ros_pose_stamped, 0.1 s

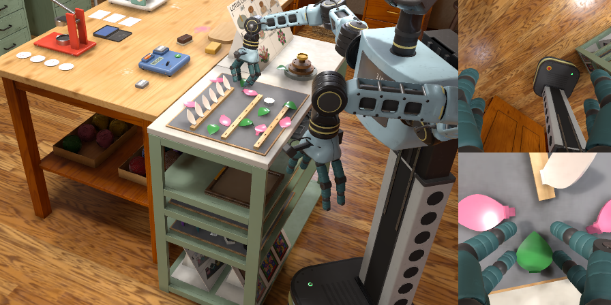R 293 -642 894, 20 14 -97, 61 -79 1, 34, tips 19 -26 131, 19 24 130, -19 28 131, -19 -29 131. L 431 348 1190, 0 0 -100, 24 -97 0, 112, tips 19 66 131, 19 -66 131, -19 -66 131, -19 66 131. Base. Camera 855 1163 1918, -22 -78 -59, -97 25 3
right_pose: {position: {x: 0.2931, y: -0.6420, z: 0.8944}, orientation: {x: -0.939, y: -0.320, z: -0.119, w: 0.035}}
right_gripper: {position: 0.0336}
right_thumb: {thumb_x: 0.0187, thumb_y: -0.0259, thumb_z: 0.1307}
right_index: {index_x: 0.0186, index_y: 0.0239, index_z: 0.1301}
right_middle: {middle_x: -0.0186, middle_y: 0.0283, middle_z: 0.1309}
right_ring: {ring_x: -0.0186, ring_y: -0.0286, ring_z: 0.1308}
left_pose: {position: {x: 0.4306, y: 0.3479, z: 1.1899}, orientation: {x: 0.992, y: 0.123, z: 0.000, w: 0.001}}
left_gripper: {position: 0.1117}
left_thumb: {thumb_x: 0.0186, thumb_y: 0.0661, thumb_z: 0.1310}
left_index: {index_x: 0.0186, index_y: -0.0661, index_z: 0.1310}
left_middle: {middle_x: -0.0186, middle_y: -0.0661, middle_z: 0.1310}
left_ring: {ring_x: -0.0186, ring_y: 0.0661, ring_z: 0.1310}
base: {forward: 0.0000, left: 0.0000, turn_left: 0.000}

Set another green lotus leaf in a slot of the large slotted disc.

right_pose: {position: {x: 0.2932, y: -0.6420, z: 0.8944}, orientation: {x: -0.939, y: -0.320, z: -0.118, w: 0.035}}
right_gripper: {position: 0.0392}
right_thumb: {thumb_x: 0.0187, thumb_y: -0.0275, thumb_z: 0.1314}
right_index: {index_x: 0.0186, index_y: 0.0273, index_z: 0.1308}
right_middle: {middle_x: -0.0186, middle_y: 0.0271, middle_z: 0.1311}
right_ring: {ring_x: -0.0186, ring_y: -0.0274, ring_z: 0.1309}
left_pose: {position: {x: 0.4306, y: 0.3479, z: 1.1899}, orientation: {x: 0.992, y: 0.123, z: -0.001, w: 0.002}}
base: {forward: -0.0002, left: -0.0001, turn_left: 0.000}
